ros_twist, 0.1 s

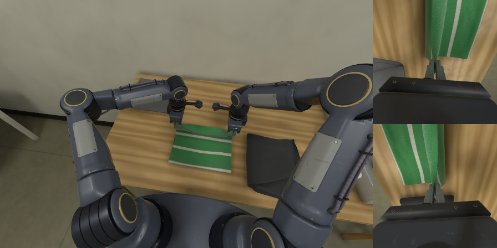R 480 -130 134, -1 0 -100, 100 -6 -1, 5. L 491 109 134, 0 0 -100, -100 5 0, 4. Base. Head 8 55. Camera 45 10 781, 57 8 -82, 14 -99 0

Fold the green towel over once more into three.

right_twist: {linear: {x: -0.078, y: 0.007, z: -0.054}, angular: {x: 0.00, y: 0.00, z: 0.00}}
right_gripper: {position: 0.002}
left_twist: {linear: {x: -0.079, y: 0.006, z: -0.055}, angular: {x: 0.00, y: 0.00, z: 0.00}}
left_gripper: {position: 0.003}
cmd_vel: {linear: {x: 0.000, y: 0.000}, angular: {z: 0.00}}
head: {pan: 0.00, tilt: 0.00}
